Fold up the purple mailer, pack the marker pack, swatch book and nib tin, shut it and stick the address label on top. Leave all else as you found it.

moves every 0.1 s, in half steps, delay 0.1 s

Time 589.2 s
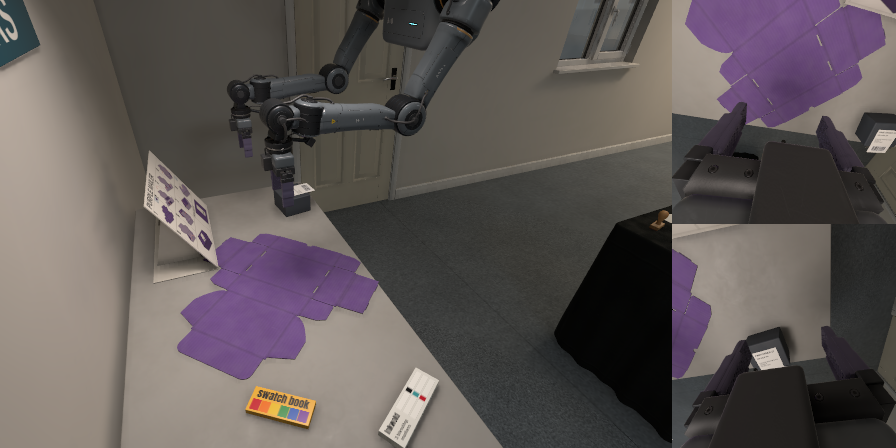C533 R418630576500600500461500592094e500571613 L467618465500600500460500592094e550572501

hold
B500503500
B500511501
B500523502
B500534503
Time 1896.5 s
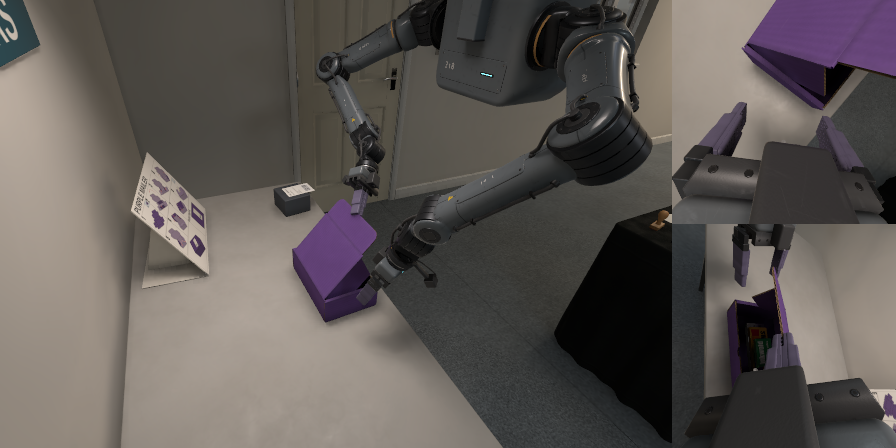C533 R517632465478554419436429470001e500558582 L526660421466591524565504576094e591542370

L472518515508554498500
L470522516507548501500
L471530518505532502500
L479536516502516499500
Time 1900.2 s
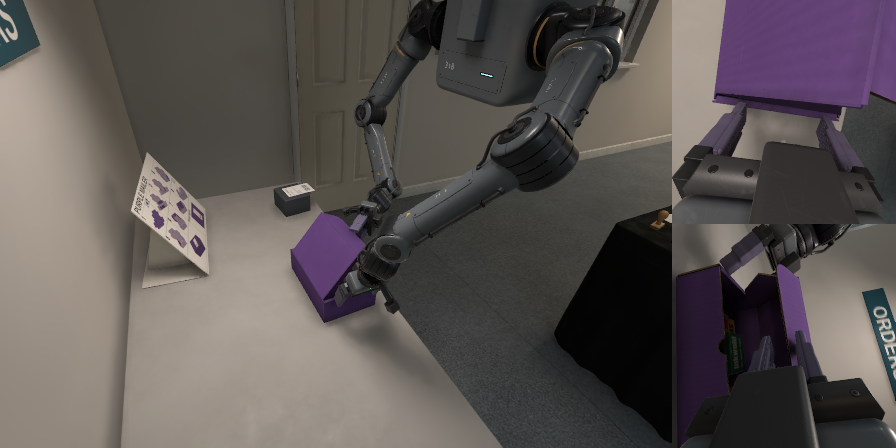C533 R516650465457503410497400499030e534593576 L516671426480589541591501542094e577551382

R498522501523498454500
R498520501523498454500
R501516502523500454500e457464518
R501514502522500452485
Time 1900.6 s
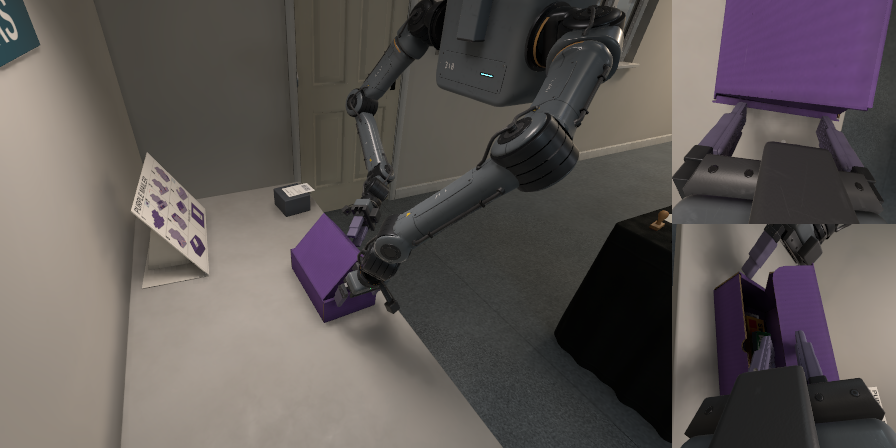C533 R516654465464530412464408483030e526586583 L516671426480589541591501542094e577551382

R498508501522500452500
R495504498523500454470
R492506498522500457500
R492508498521498459500
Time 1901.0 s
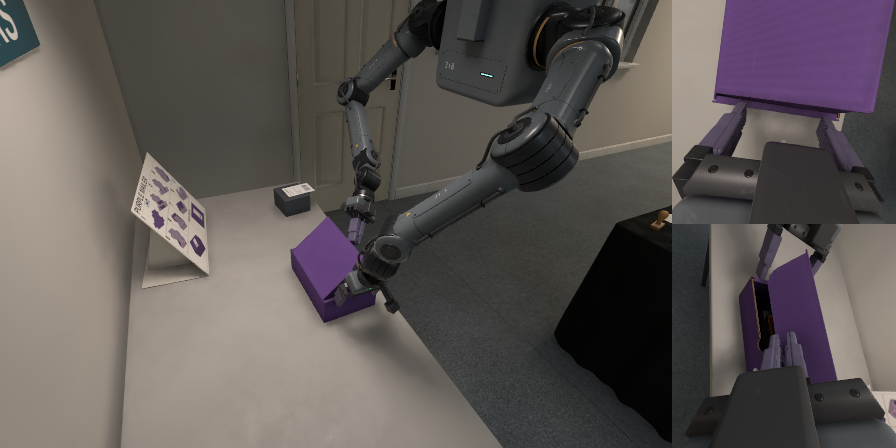C533 R516656465481557420432433469001e518579586 L516671426480589541591501542094e577551382

R497516499517498468500
R501524502511500478500
R505528504
R504528503503500496500
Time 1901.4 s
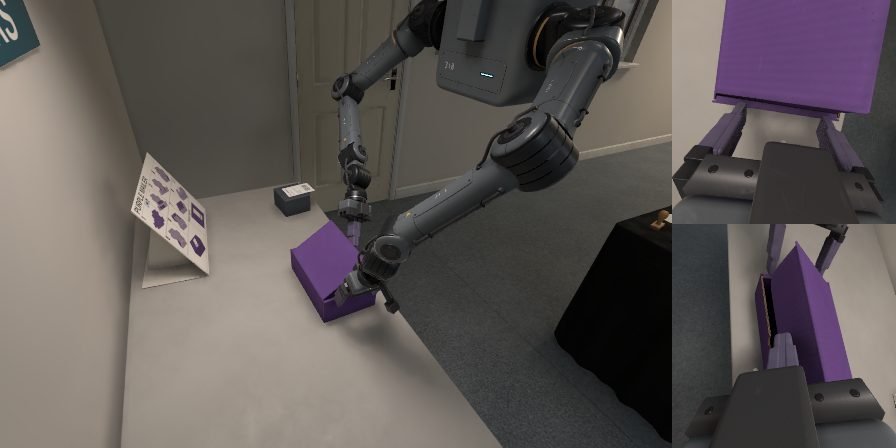C533 R516660465494567426420452463000e513575583 L516671426480589541591501542094e577551382

R504530503
R504526503
R503516501
Re497498495
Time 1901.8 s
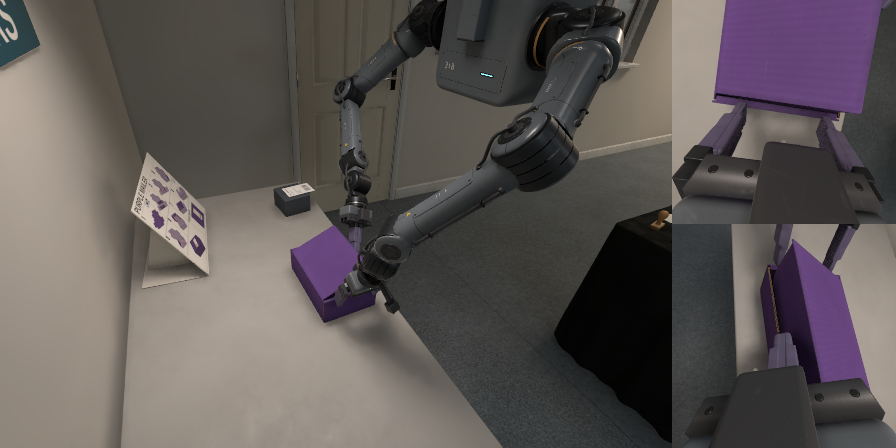C533 R518665466495568427420453462000e515577582 L516671426480589541591501542094e577551382

R497502499
hold
L505504502499500498460
L506490499499502498460
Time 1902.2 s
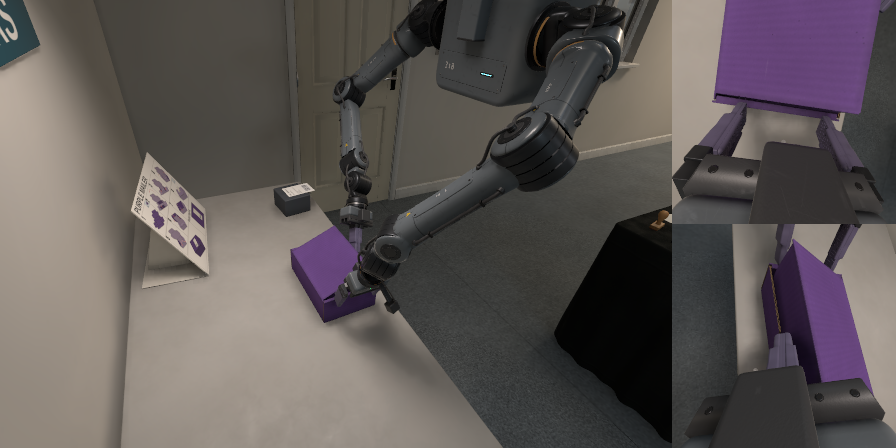C533 R518665466495568427420453462000e514577581 L516671426480589541591501542094e577551382

L507470496498504501460
L504452491494516506500
L504446491490532512460
L502450499488542515460e505460484
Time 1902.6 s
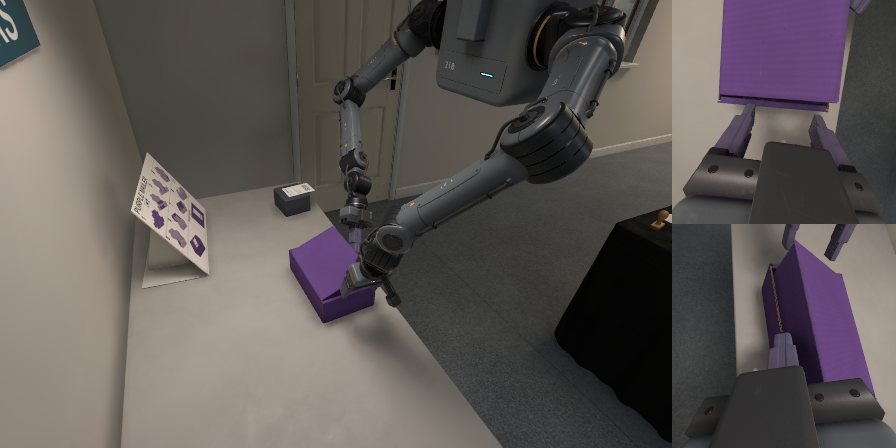C533 R517665466495568427420453462000e514577581 L518663425481590540594505533066e578546379

L500456509489544517460
L497466520489546517460e494476497
L494476528487546518460e490486503
L495486534487548518460
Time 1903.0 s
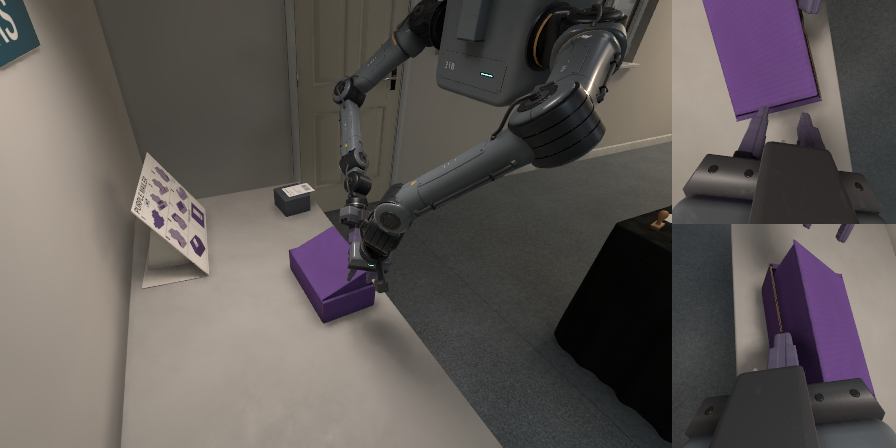C533 R517665466495568427420453463000e514577581 L517654428482591538598520499033e578538376

L493492538489548517500e478496514
L493496538488546515500e481504515
L495498537488546515500
L493500538489548517500
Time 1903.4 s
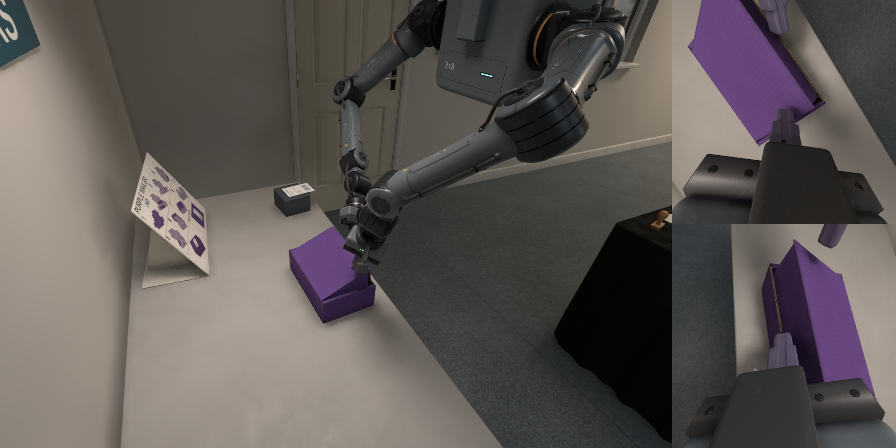C533 R517665466495568427420453463000e514577581 L516653436484592535587530462000e574538379

L491500539488548515500e470500525
L490500541488548515500e473506526
L491500543488546515500e473504526
L490498550488546515500e474508527
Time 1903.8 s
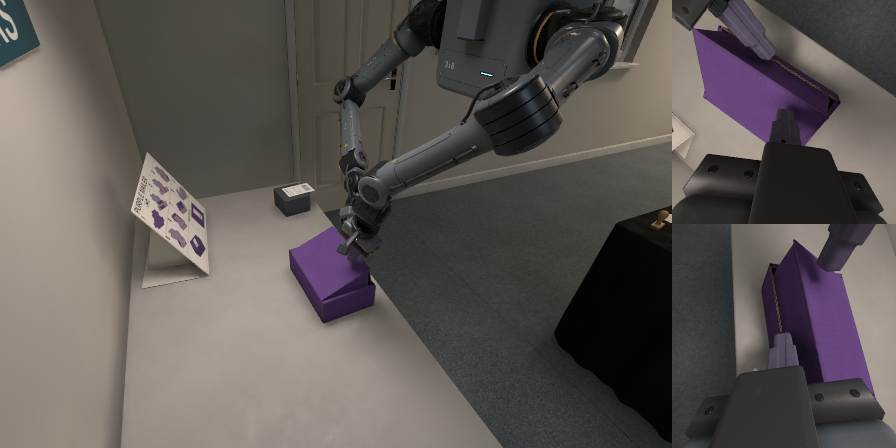C533 R517665466495568427420453463000e514577581 L514653445485593533563535430000e568537384

R502500504500500500530 L490504553490542512500e472514533
R509494518 L499532537495526507500
R520490537501502502500 L509560518
R526486558498504505500 L515568508
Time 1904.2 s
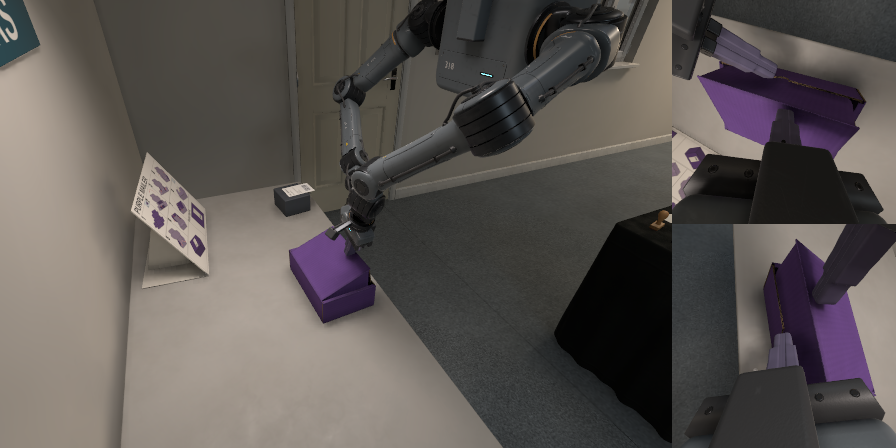C533 R518664469494568427420453463001e515577583 L513657454485594531540534415000e562541391

R524484575498504508500 L511560503
R506486592499506512500 L507548501
R489490599499508516500 L504534500e511534508
R478494604499508519500 L502518499e513526502
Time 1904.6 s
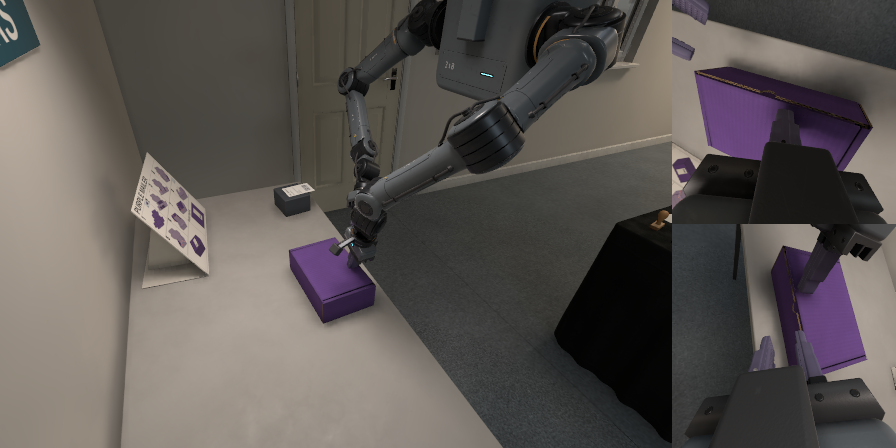C533 R521661487486567427422447466030e519572597 L515669455485594531540535415000e563550394

R475494606500510521500 L502504499
R473494607499512523500e525466555 L499486494
R475496606500512525500 L493466488
R472496605500514525500 L480452475
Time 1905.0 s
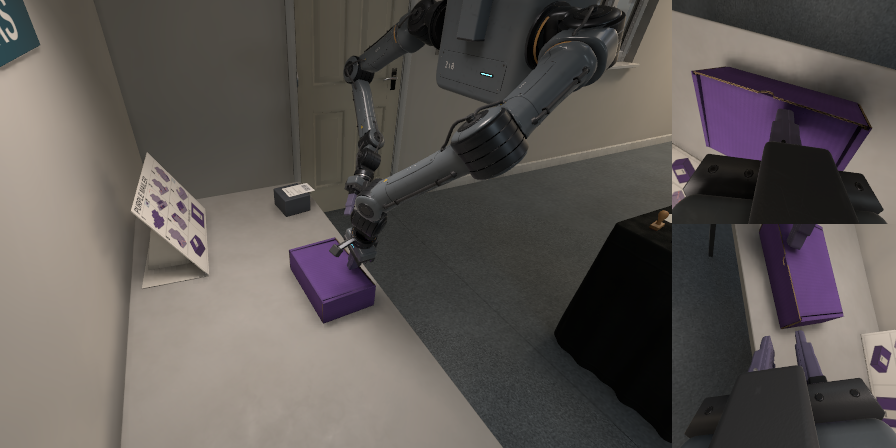C533 R516660510470563428430435472030e524564611 L515668454485594531541534415000e565552394

R471494608500514525500 L470450464
R473494607502514526500 L459462452
R473494607502514526500 L452476444
R473496607502516526500 L454484447
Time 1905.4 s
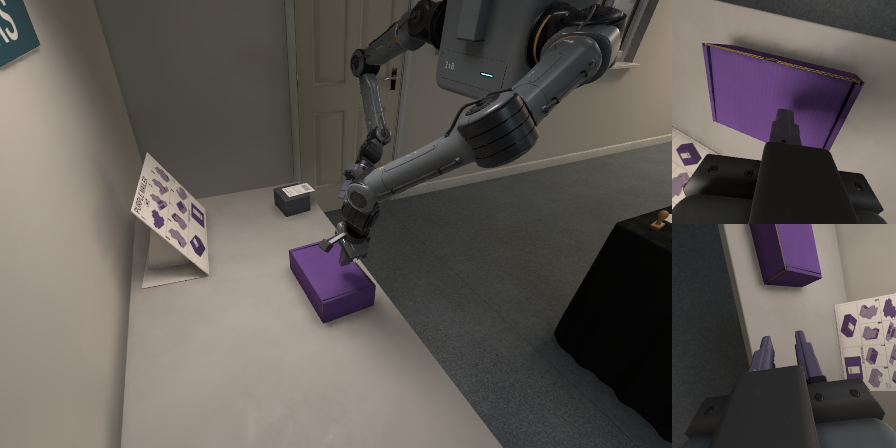C533 R510658534451556433441422478030e530558620 L507658445485594531541534415000e565545390

R472496610502516526500e517498511 L461486455
R473496607504514525500 L470490468
R470494606504514525500 L479494477
R473494607503514523500 L489498488
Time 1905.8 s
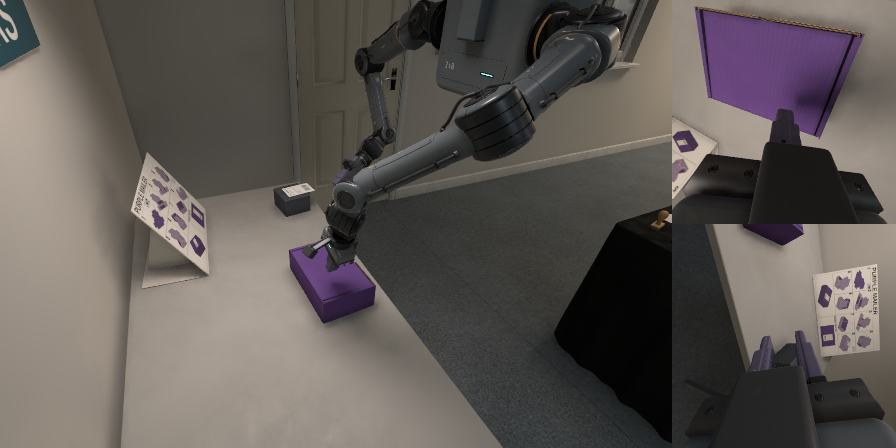C533 R504657558434547441455413481030e535557624 L500656436485594531541534415000e563542390

R474494609504514520500
R472496605502514517500 L500500500
R468500598503512514500e528512506
R460514571504508512500e532522501
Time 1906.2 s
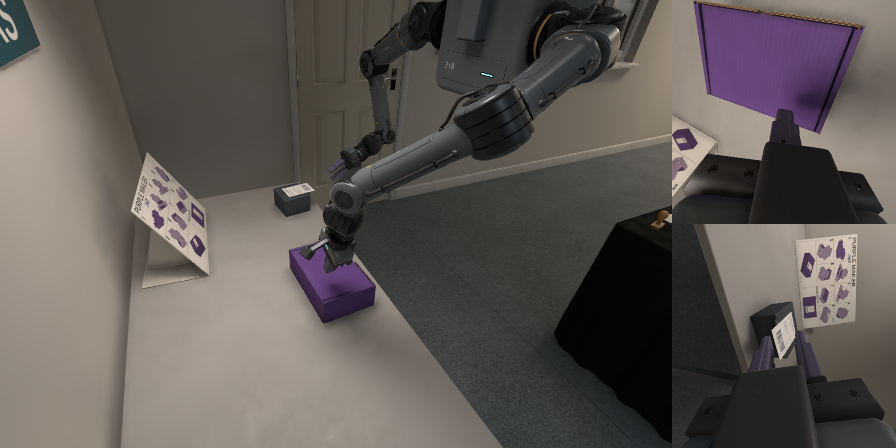C533 R498656582423538449466407483030e539558625 L499656435485594531541534415000e563542391

R454528540502506508500e528532492
R458530511e516532487
R470524495501502502500
R484514495
